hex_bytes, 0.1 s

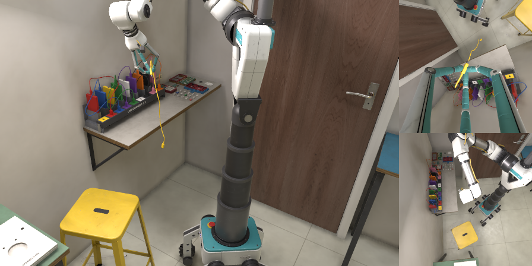R -191 543 1394, 27 89 36, -96 25 11, 3, tips 0 -12 199, 4 4 198, -5 3 198. Base. Camera 1737, 2 52 85, 100 -4 0

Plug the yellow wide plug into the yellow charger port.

800800800800800800E28800800800800800800800800800800800800
